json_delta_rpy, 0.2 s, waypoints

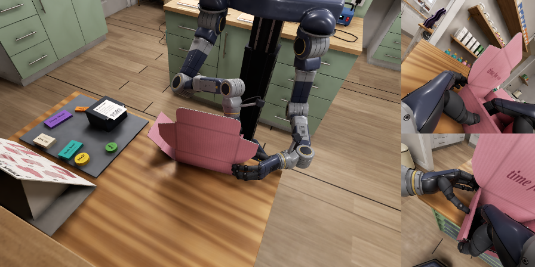R 446 86 887, -21 22 -95, 97 13 -18, 55, tips 15 11 124, 16 82 124, 4 80 125, -12 76 122, -27 79 109. L 527 121 922, 3 -99 -15, -99 -2 -13, 80, tips 13 0 124, 21 -95 126, 4 -96 125, -12 -97 122, -28 -96 107. Base. Camera 1065 196 1609, -62 -27 -73, -44 90 4

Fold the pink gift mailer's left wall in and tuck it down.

{"right": {"position": {"x": -2.5, "y": 6.4, "z": -7.0}, "rotation": {"roll": 0.4, "pitch": -0.1, "yaw": 1.5}, "grip": 0.55, "thumb": {"thumb_x": 0.2, "thumb_y": 2.8, "thumb_z": 0.1}, "index": {"index_x": 4.9, "index_y": 0.0, "index_z": 0.9}, "middle": {"middle_x": 0.5, "middle_y": -0.6, "middle_z": 0.0}, "ring": {"ring_x": -0.1, "ring_y": 0.2, "ring_z": 0.0}}, "left": {"position": {"x": -1.0, "y": -8.5, "z": -2.9}, "rotation": {"roll": 0.0, "pitch": -0.1, "yaw": 0.8}, "grip": 0.88, "thumb": {"thumb_x": -1.9, "thumb_y": 3.7, "thumb_z": -0.3}, "index": {"index_x": 0.0, "index_y": -0.5, "index_z": -0.1}, "middle": {"middle_x": -0.1, "middle_y": 0.2, "middle_z": 0.0}, "ring": {"ring_x": 0.2, "ring_y": 0.4, "ring_z": 0.0}, "little": {"little_x": 0.2, "little_y": -1.8, "little_z": -0.3}}, "base": {"forward": 0.1, "left": 0.0, "turn_left": 0.0}}
